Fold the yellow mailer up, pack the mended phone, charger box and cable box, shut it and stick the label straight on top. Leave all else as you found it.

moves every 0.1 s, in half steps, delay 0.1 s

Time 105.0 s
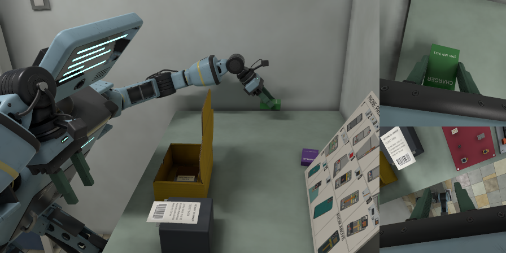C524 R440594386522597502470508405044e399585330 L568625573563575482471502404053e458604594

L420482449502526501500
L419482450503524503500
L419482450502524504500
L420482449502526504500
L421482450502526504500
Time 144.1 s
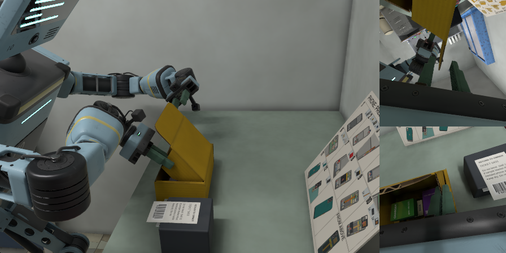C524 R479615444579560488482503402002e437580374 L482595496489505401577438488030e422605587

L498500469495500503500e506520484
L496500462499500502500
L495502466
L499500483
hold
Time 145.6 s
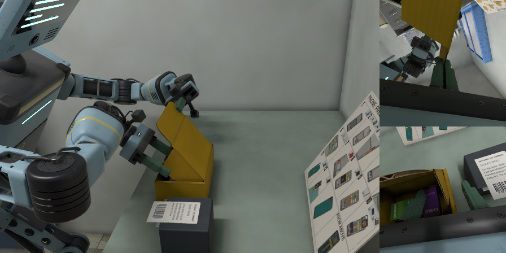C524 R479615444579560488482503402071e437581374 L482595488489503401578439489002e424608583

R475480502499498502500e500486500
R452462503497494503500e500474500
R452462498493484508500e494470482
R461470487490476512500e485472468
R468474482487472515500e480474459
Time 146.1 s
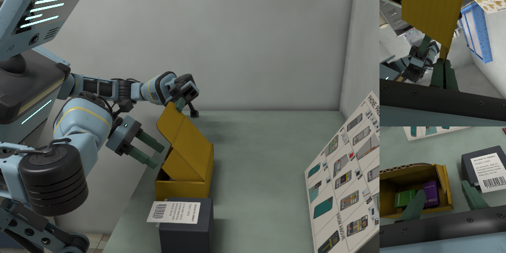C524 R470608443577563492491499400071e437576372 L481595488489503401578439489002e424608583

R472476484487472515500e479474460
R473478485490474515500e477478462
R476478485490474515500e475472465
R479480487488474514500e478476470
R484478494488474514500 L500502500498498499500
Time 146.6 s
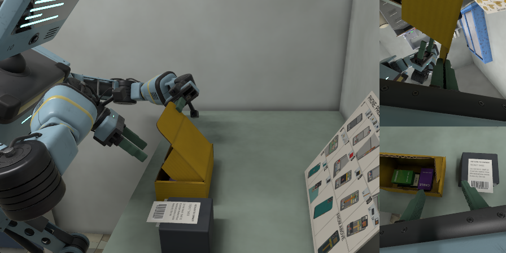C524 R462601439567574505521487403071e430568360 L481595488489503401578439489002e424608583

R490478499488474516500 L496504502497500485500
R496474502488472516500 L493508502495500469500
R499476504487470515500 L493510502493500462500
R502474510487470515500 L493510502493500462500
R507474514486470517500 L493510502494500461500
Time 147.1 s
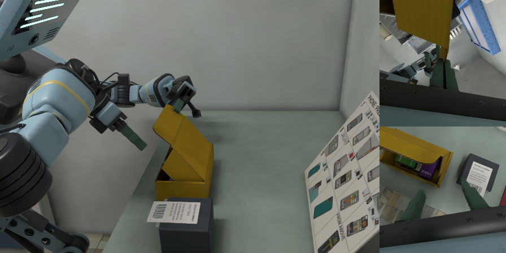C524 R460595439555583511546482413071e427564357 L480596489490503401563423492002e422611583

R508474515486470517500 L494510500494500461500
R511476518486470517500 L496510502494500461500
R513478519487470515500 L496512502494500461500e493514496
R513482522487470515500 L496512502494500461500e493514496
R513486525487472515500 L497512500494500461500e492516493
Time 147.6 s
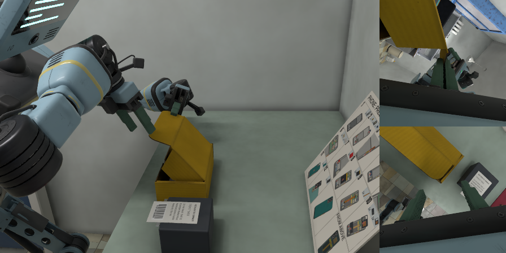C524 R463588445536593513574481435071e431559365 L478599489491501400528404496002e419616583

R516492527488476514500 L497512500494500461500
R518498531490478512500 L497512500494500461500
R523502538490476512500 L498512499494502461500
R527502542488474514500 L500512500494502461500
R527502545488474514500 L500512500494500461500
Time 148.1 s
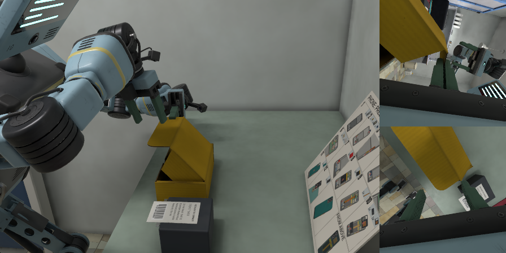C524 R469587454520598509589485457071e437557379 L477602489490499400491400501002e417622580

R526502544488474514500 L500512500494500461500
R521504537491478511500 L500510500496500462500
R518504531493482508500 L501510498496500462500e498510493
R516506527493486508500 L503510500494500461500
R515510529495488506500e504492544 L503510500494500461500
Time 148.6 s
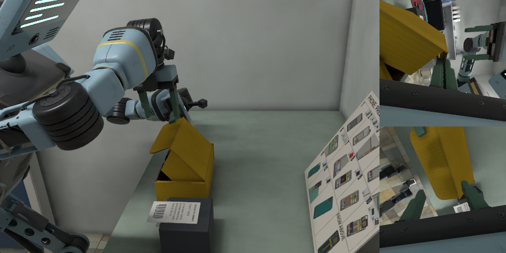C524 R474588463509600504597492476071e440556393 L478605489490498401459409506002e416625577

R512512529496490505500e503498537 L503510500496500462500
R510514528497492503500e504504535 L504510498494500461500
R509518526497494503500 L504510498494500461500
R509518526499496502500 L504508498496500465500
R507518522 L503506500498498477500
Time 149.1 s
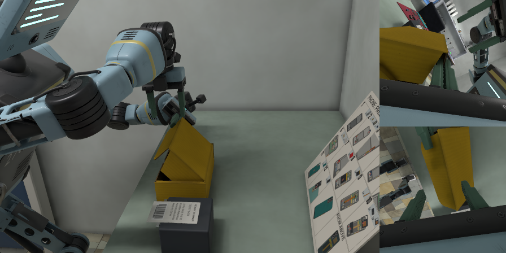C524 R477592471504600501599496484071e441556403 L479608489489497401430430510002e416629573

R506516521500498500500 L500502500501498493500
R506516521499498502500 L497496500504500514500
R506516521499498502500 L494494500505500531500
R506520518 L494492500505500536500
R507524514500498500500 L494492500505500536500
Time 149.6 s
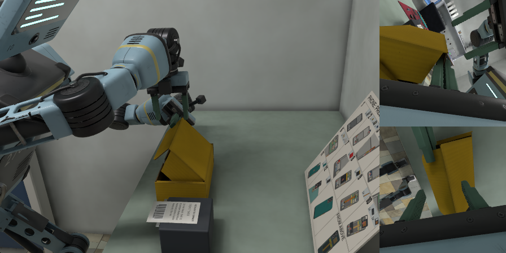C524 R479596477503600500599497486071e442559411 L478607489490497401437423509002e416629573

R506530508 L494492500505500536500
R507532504 L494492500507500538500e501482520
R504522501 L494492500507500538500e504480520
L496492502505502534500e503484515
L497496500503502521500
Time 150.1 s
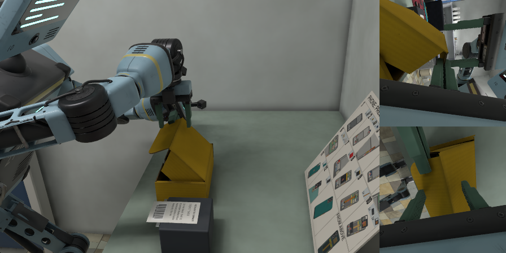C524 R480603479503600500599497487071e442563412 L477605489491499400471404504002e416624579

hold
hold
R492500503500498500484 L500500506500498500524
R485500508 L498500514
R489500506 L501500535
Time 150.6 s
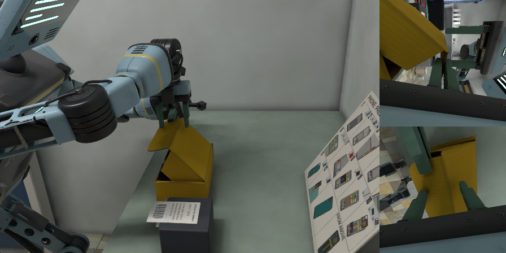C524 R479603479503600500599497487057e442563412 L477604490491499400474403504013e416624579

L505500552
L507500556
L512502553503500497500
L538508536511502491500
L571516516520504480500
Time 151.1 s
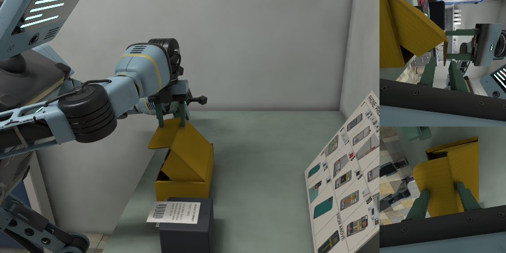C524 R478603480503600500599497487054e442563412 L481605504491503400471404500026e415621583

L585520505524506476500
L585522505525506477500e576448452
R500502500 L585522505525506477500e571442448
L585522503524504476500e568442440
L573530486525504477500e557448438
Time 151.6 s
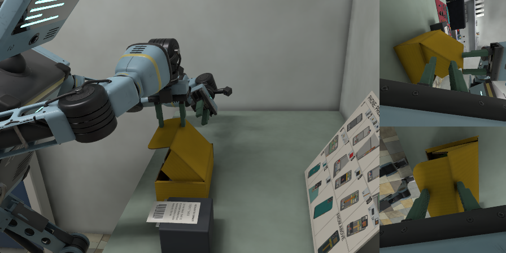C524 R478603480503600500599497487054e442563412 L502611505488524404452414484026e431610572

L557538470524504478500e545456439
L540548450523504480500e533476441
L529556433520504480500e523492446
L523560425520504480500
L520556428519504482500
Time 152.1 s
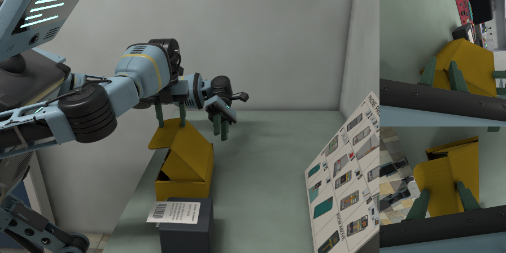C524 R478603480503600500599497487055e442563412 L515625491490547412435431470026e444601552

L506540447513502488500
L488526468508500494500
L475514486
R500504500498500499500 L473508495501500498500
R506516500498500493500 L483504498
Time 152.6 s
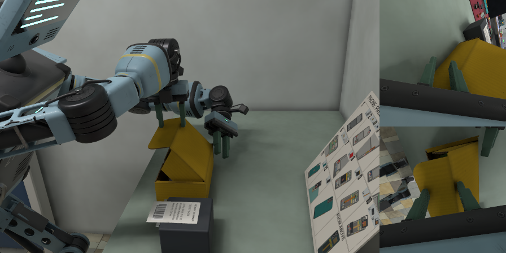C524 R478603480504600500599496487055e442563412 L512632483493554416430438466026e442606552

R511532499498500487500e501504487
R515540497499500483500 L498500499
R521538497499500480500
R515536497495500475500
R506532500495500466500
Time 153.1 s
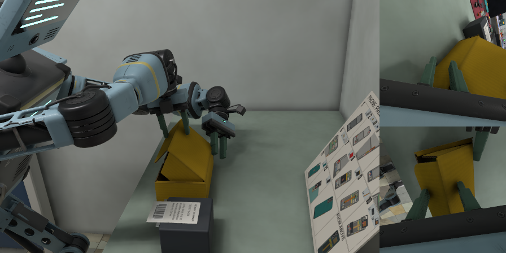C524 R482611479518598498598482488055e443564410 L511632483493554416430438466026e442606553

R497530500495500464500
R494530500495500464500
R494532500496500468497
R494534500498500475509
R497524500499500486500
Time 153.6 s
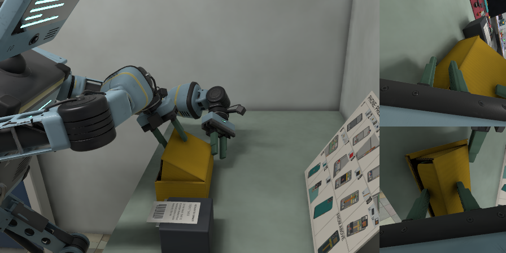C524 R480619480548588494587452489053e443566407 L511632483493554416430437466025e442606553

hold
hold
hold
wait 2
R497500500503500515503
R492496501503500530500
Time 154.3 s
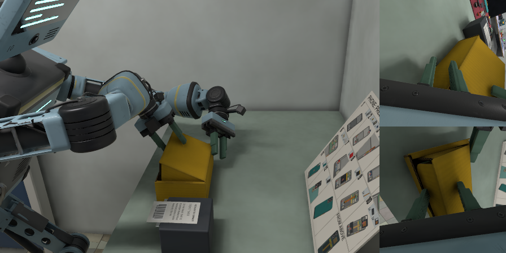C524 R479621480547588494587452489058e443567407 L511632483493554416430437466026e442607553

R492492501505500534500
R487494502505500534500e500500506 L502498504
R487498502504500535500 L506482529
R489502501504500535500 L512464553
R490506502505500536500 L515456566
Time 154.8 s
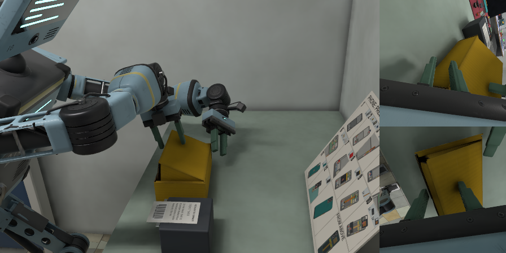C524 R477619480520598498597480488058e443567408 L512629487493554416430438466026e442605554

R490510502505500536500 L514460560
R490516502505500534500 L510476538
R490522502503500530500
R493532502503500521500
R494538500502500513500
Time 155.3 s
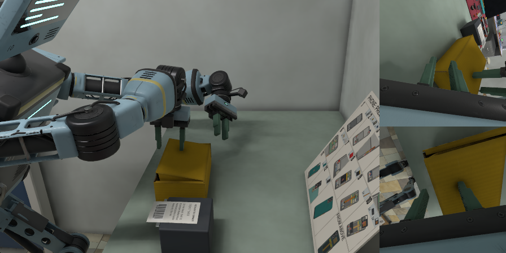C524 R475623480489599502599511487058e443575412 L514623497492554416430437466026e443600557

R497526500500500506500
hold
L500500500
R497508500
L500500500499498502500
R497502500 L497492503495490512500
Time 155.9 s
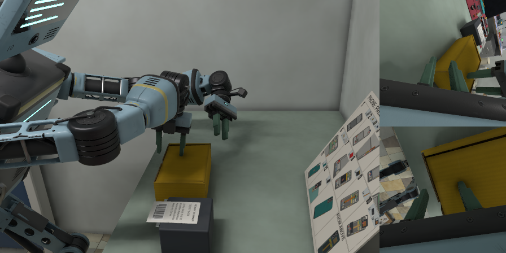C524 R474626480487599502598513487058e443576413 L514622497492554416430437466026e443600557

R496496499 L493484505490482523500
R496490499 L490480505488478526500
R497484497 L489482506488478526500e484512534
R497482497 L490480505488480526500e482510530
R497484497 L492480506488478526500
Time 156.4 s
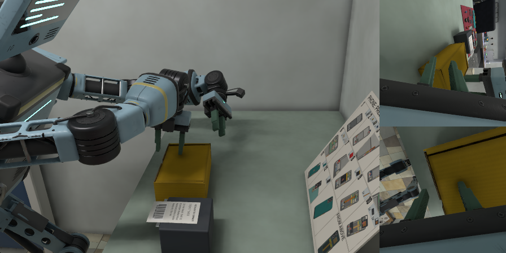C524 R474623480486599502598514487058e443575412 L512618498497545411452421462026e438604564

R500484497 L493480505488478526500
R498484499 L492482506489480528500
R498484499 L492482506489480528500
R497484497 L492482506488478526500
R498484496e500484494 L492480506488478526500
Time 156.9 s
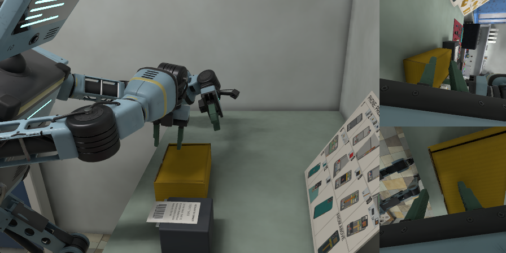C524 R473619479486599502598514487058e443573412 L510613499505536407479409463026e434607570

R498486499 L492482506488478526500
R498484499 L492482506488478526500
R497480497 L492482506488480526500
R497480495 L492482506488478526500
R495482493500502500500 L492482506488478529500e475494532
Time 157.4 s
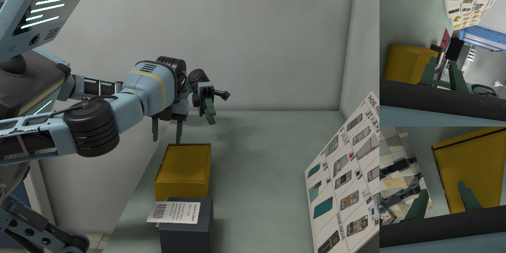C524 R472614479486599502598514487058e443570411 L508608501517528406510404473026e428610578

R492482491500504500500 L491484508489478528500
R494482489500506500500 L490486505490480523500
R493486486501508498500 L487490502490482521500
R492488485501508498500 L486492501493484518500
R490492481500510500500 L484496500495488515500
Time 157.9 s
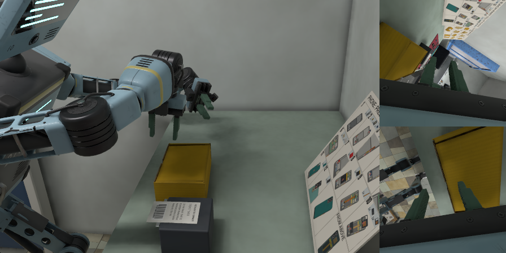C524 R471609475487599503598513482058e443568405 L505603503531524408539409489026e420608587

R487494475501514498500 L484498497496490510500
R480492462501524496500 L483502496498492506500
R475490449501532496500 L481504494499494504500
R473488442503536497500 L477506490500496503500
R472488441503536497500e482490420 L475508489502496501500
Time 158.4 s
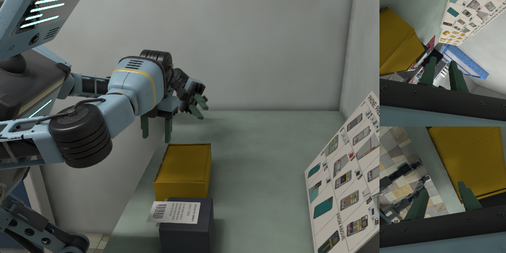C524 R466607467491599506593510465058e442567394 L501603502536525410546412494026e417607591

R470490440503536497500 L475510489501496498500
R470490440503536497500 L474508490501498498500
R472490441501534496500 L475510489503498500500
R473488442502534494500 L475510489503496500500
R472488441504536495500 L475508489
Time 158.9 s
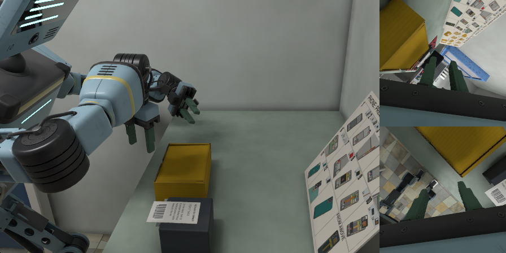C524 R458604449500599511574508433058e435566369 L493606498540526412546412494026e412606595

R470488440503536497500 L475508489503496500500
R472488441501536496500 L475510489
R472488441501536496500 L475508489500496500500
R473490440503536497500e452490442 L475510489500496500500e495498503
R472490438503534497500 L474508490503498500500e491490511
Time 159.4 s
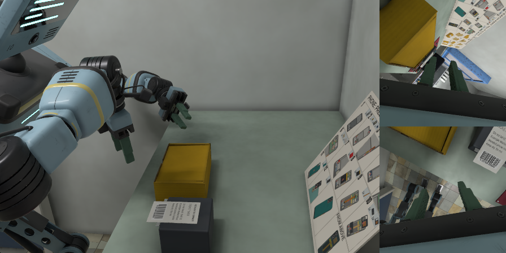C524 R450601434508599512549507413058e426565355 L487608496543527414547412495026e410604597

R470488440501534496500 L474510490503498500500e492490509
R470488440501536496500 L475508489501496498500e493492508
R473490440503536497500 L474510488503496500500
R472488438503536497500 L475508489
R472488438501536496500 L475510489502496501500
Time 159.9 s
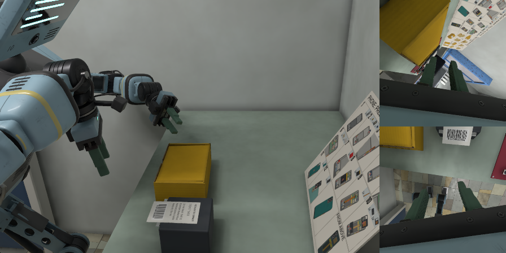C524 R443598417516598511517508402058e411564340 L480610493546529416546411494026e407602599

R473490445501532496500 L477508490
R484494467501520498500 L485506493
R495498488
R501500498500500500500 L502500501
hold
